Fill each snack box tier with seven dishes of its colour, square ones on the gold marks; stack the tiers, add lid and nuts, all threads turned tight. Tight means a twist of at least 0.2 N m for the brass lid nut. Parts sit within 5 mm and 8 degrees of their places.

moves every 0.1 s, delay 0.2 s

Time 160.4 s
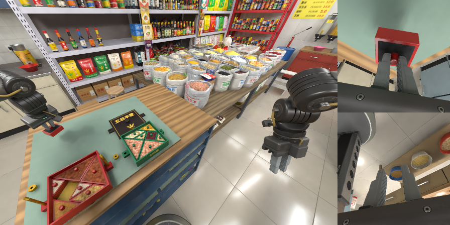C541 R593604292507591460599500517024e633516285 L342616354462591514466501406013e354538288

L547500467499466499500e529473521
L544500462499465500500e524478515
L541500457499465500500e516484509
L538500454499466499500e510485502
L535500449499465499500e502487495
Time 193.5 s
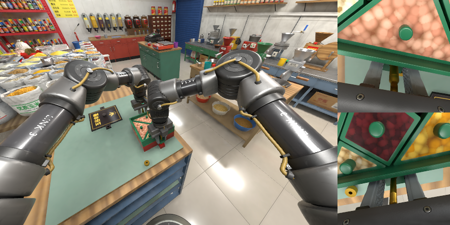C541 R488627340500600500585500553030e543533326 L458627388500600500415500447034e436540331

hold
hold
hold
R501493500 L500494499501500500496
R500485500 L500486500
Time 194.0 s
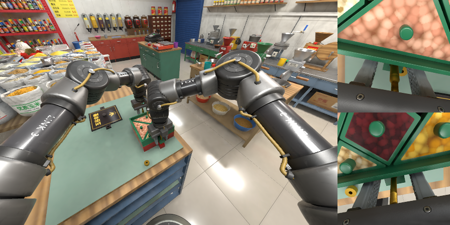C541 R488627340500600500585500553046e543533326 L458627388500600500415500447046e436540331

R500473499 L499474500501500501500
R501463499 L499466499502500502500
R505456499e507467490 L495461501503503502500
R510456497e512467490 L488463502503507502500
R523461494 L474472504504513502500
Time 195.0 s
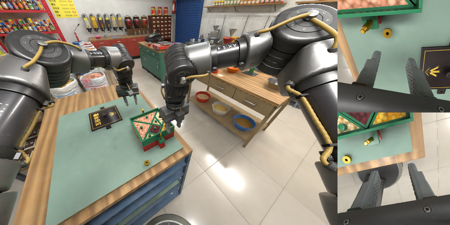C541 R506599336499600501585500553046e561513321 L439605391497599512402500479042e421523326

R560500485e554490482 L444509506506531500500e452513488
R560500485e552488477 L445517507506531499500e457520489
R560500485e554494476 L444528506505531498500e463528492
R559501486e555502475 L446535506504530498500e474534496
R559501487e554505472 L449536506503528498500e487536502
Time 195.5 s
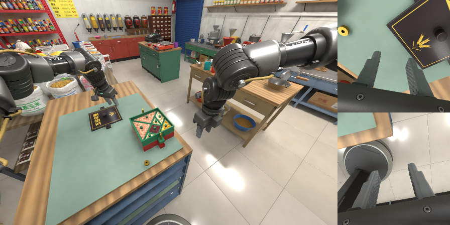C541 R538598328500600502585499553046e592509313 L410610396508597521407500535042e395528321

R560501486e553508468 L455532505503525499500e500534506
R560500486e550506463 L469522503502518499500e506524508
R560500486e545503459 L482513501501511500500e507516506
R557500486e541506459 L491505501501506500500
R549500487e535511464
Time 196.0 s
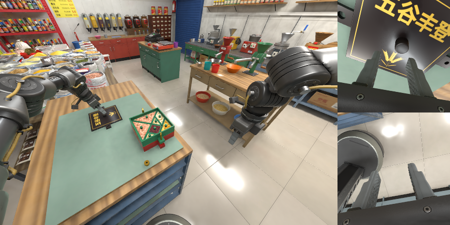C541 R569598320500600501585500553046e621511296 L387626398520596519430501571042e390545322

R536500491e525511474
R522500495e514507484
R510500499
hold
R500500500
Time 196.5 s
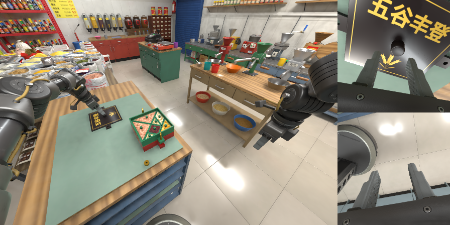C541 R589598315499600501585500553046e637516279 L386627398521596519432501574042e391548323

hold
hold
hold
hold
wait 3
R500500501
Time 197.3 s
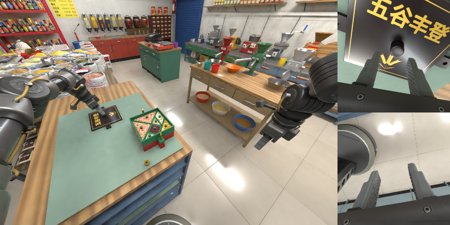C541 R589598315500600501585499553046e637516279 L386627398521596519432501574042e391548323

hold
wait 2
L500502500
L500505501
L500510502500500501500
L500514503
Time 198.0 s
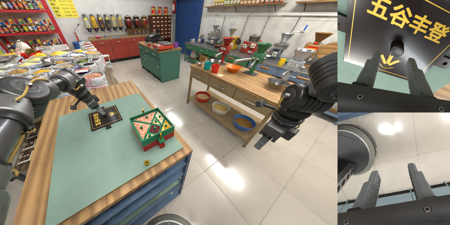C541 R589598315500600501585499553046e637516279 L386627398521596519432501574042e391548323

L501516503
L501516503
L500512502
L500507501
L500503500
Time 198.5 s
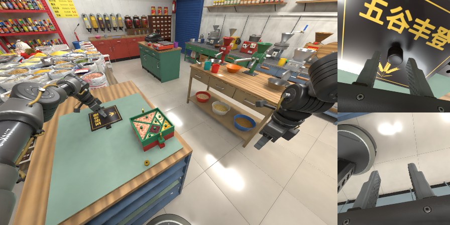C541 R589598315500600501585499553046e637516279 L386634400520596518432500574042e394554325

hold
hold
L500499500500500500460
L500500500500499500460
L500500500500499500461
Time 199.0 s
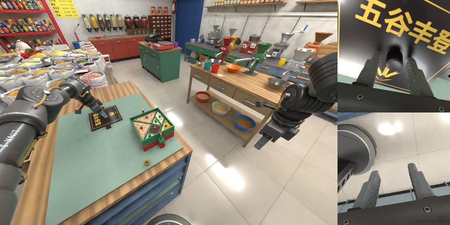C541 R589598315500600501585499553046e637516279 L386636400520596519432500574042e395556325

L500500500500500500500
hold
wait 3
L500494500
L501487499500499500500
L505474498500494500500
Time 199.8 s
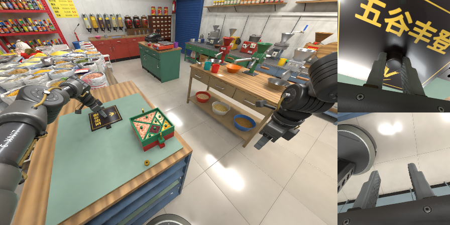C541 R589598315500600501585499553046e637516279 L386636400520596519432500573025e395556325

L512463495500488500500
L520456492500479500500
L528454489500472500500
L533454488500467500500
L535457488500464499500
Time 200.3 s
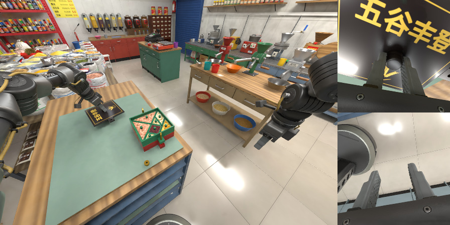C541 R589598315500600501585499553046e637516279 L392620398514596523416499555025e388543321

L535467488500464499500
L535479487499464499500e515481504
L536489486499463500500e524478507
L536497486499463500500e531478509
L536500485500463500500e537478510
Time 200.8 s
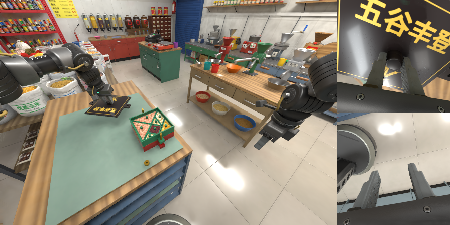C541 R589598315500600501585499553046e637516279 L408603392499596528400500498025e386531317

L535499485500463500500e541480510
L535499485500463500500e544484510
L535499485500463500500e546489510
L536499484500463500500e548491508
L536499484500463500500e550491505
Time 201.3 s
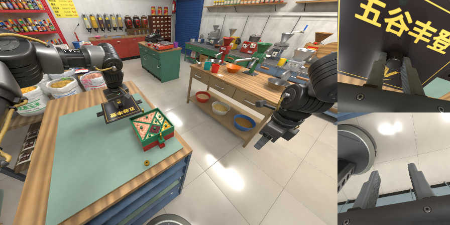C541 R589599315500600501585499553046e637516279 L427602384482596521424500435025e405520322

L536499484500463500500e550493503
L536499484500463500500e548497502
L536499484500463500500e546499500
L537499484500463500500e545500498
L538499484500463500500e541504497
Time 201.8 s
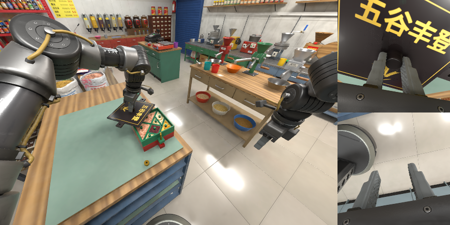C541 R589598315500600501585499553046e637516279 L448602375472596503490500400025e431517324

L537499484500464500500e537505496
L535500486500466500500e531505495
L531500488500471500500e523504495
L522503491500478499500e516504499
L513505494500486500500e507505500
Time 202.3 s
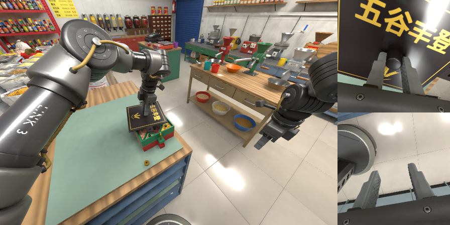C541 R589599315500600501585499553046e637516279 L467602367477596485553500415025e452518323

L506503497e502503500
Le500501500
hold
hold
hold
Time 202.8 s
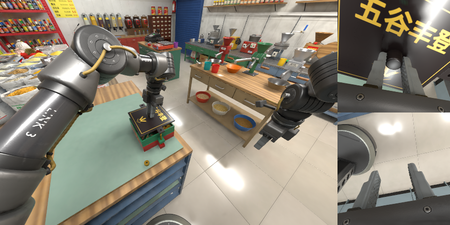C541 R589599315500600501585499553046e637516279 L473604364480596481567500426025e457520322

L496500503
L494500505
L495499503
L498499501
hold
hold
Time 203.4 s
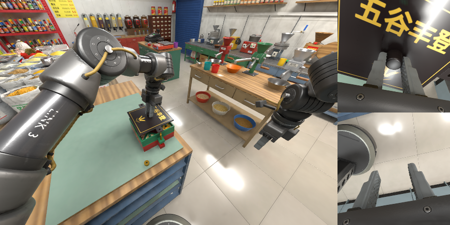C541 R589599315500600501585499553046e637516279 L471604366480596481567500426025e457521322

hold
hold
L499500500
L499502501500499500500
L500504501
L500504500
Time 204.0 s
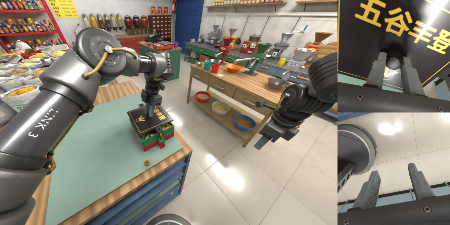C541 R589599315500600501585499553046e637516279 L471605366479596481567500426025e457521323

L500504500
L500505499
L500505499
L500505500
L500499500
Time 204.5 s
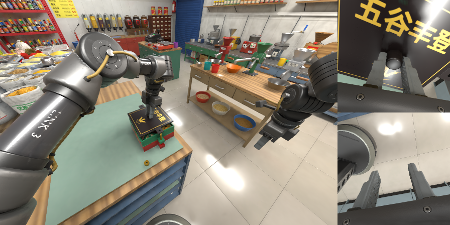C541 R589599315500600501585499553046e637516279 L471607366480596481568500426025e457523323

hold
hold
hold
hold
hold
L499496499
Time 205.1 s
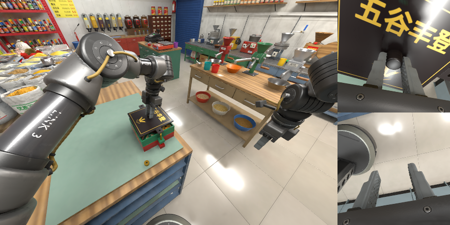C541 R589599315500600501585499553046e637516279 L471607366480596481568500426025e457523323

L499493498
L500491498
L500492498
L500495498
hold
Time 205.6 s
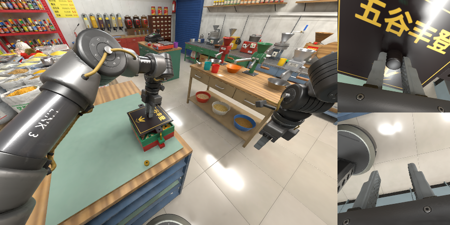C541 R589599315500600501585499553046e637516279 L471605366480596481568500426025e456522323

L500499500
hold
hold
hold
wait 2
L500501500
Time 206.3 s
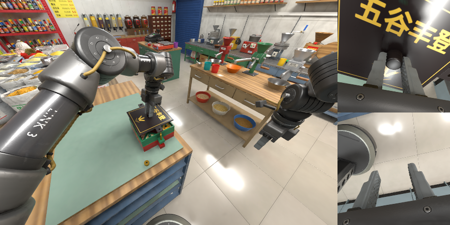C541 R589599315500600501585499553046e637516279 L471604365480596481568500426025e456521323

L500504501
L500505501500499500500
L500504501
L500504500
L500505499
L499505499
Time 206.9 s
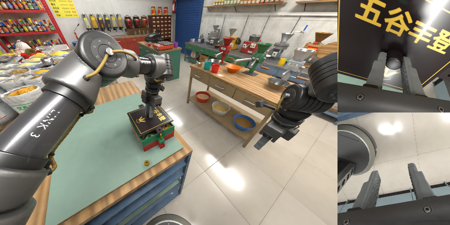C541 R589599315500600501585499553046e637516279 L471606366480596481568500427025e457523323

L499506500
L500499500
L500499500500500500500
hold
hold
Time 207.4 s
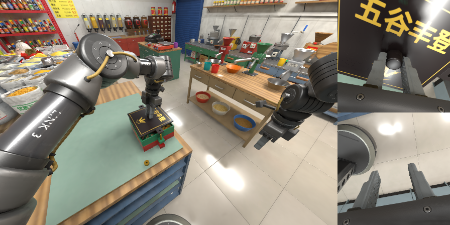C541 R589599315500600501585499553046e637516280 L471607366480596481568500427025e456524324

hold
hold
L499496499500501500500
L499493499
L499492498
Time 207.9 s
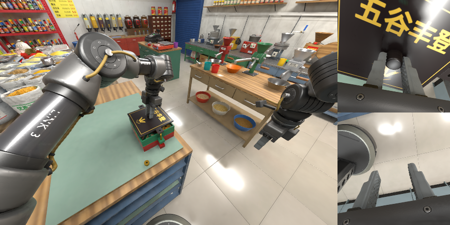C541 R589599315500600501585499553046e637516279 L471607366480596481568500427025e456523324

L500492498
L500494499
L500497500500501500500
hold
L500500500500500500500
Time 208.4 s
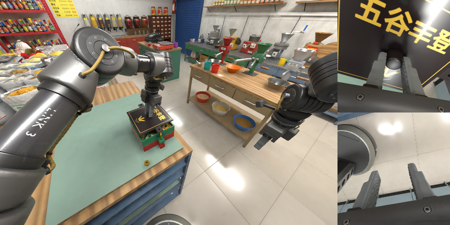C541 R589599315500600501585499553046e637516279 L471604365480596481568500426025e456521323

hold
L500499499
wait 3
L500501501
L500503501
L500505501
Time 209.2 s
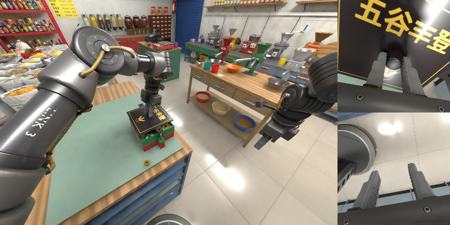C541 R589599315500600501585499553046e637516279 L471604365480596482567500426025e456521323

L500505500
L500504500
L500504500
L500505499
L500505499
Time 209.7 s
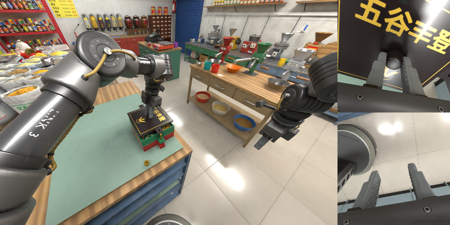C541 R589599315500600501585499553046e637516279 L471607366480596482567500426025e456523323

L500499500
hold
hold
hold
hold
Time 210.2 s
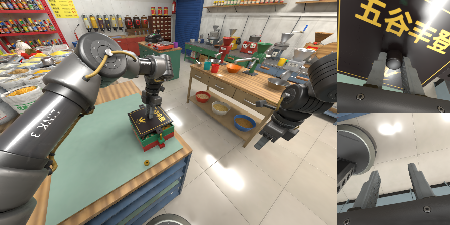C541 R589599315500600501585499553046e637516279 L471607366480596482567500426025e456523324

hold
L500496498
L500493498
L500491498
L500492498
L500495498
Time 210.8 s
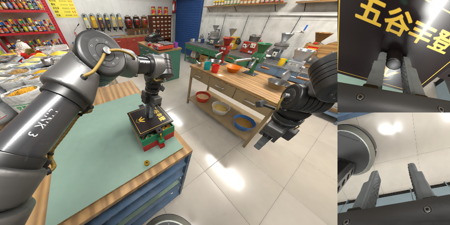C541 R589599315500600501585499553046e637516279 L471606366480596481567500426025e456522323

hold
L499499500
hold
hold
hold
